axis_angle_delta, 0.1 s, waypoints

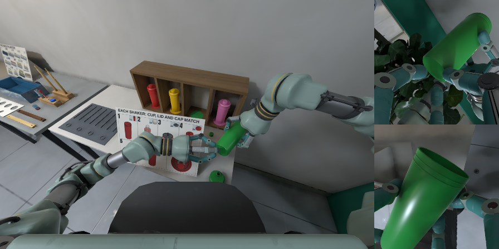R 394 -202 1040, 10 18 -98, -66 -72 -20, 52, tips 0 -54 146, 17 15 143, -19 15 143. L 336 -95 1051, 3 -99 -15, 100 2 9, 27, tips 0 18 144, 20 -12 147, -20 -11 147. Base. Head 0 48. Camera 104 -1 1444, 67 0 -75, 0 -100 0

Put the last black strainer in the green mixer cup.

right position: -1.5 -0.5 -0.5; rotation: 0.10 0.14 -0.99 10.9; gripper: 3.6; thumb: 0.0 3.2 -0.6; index: 0.6 -1.8 -0.2; middle: 0.1 -1.7 -0.4
left position: 0.0 -0.2 0.0; rotation: -0.14 -0.14 0.98 6.9; gripper: 2.2; thumb: 0.0 -0.7 -0.4; index: 0.0 0.0 0.0; middle: 0.0 0.0 0.0
base: 0.0 0.0 0.0
head: 0.1 0.0
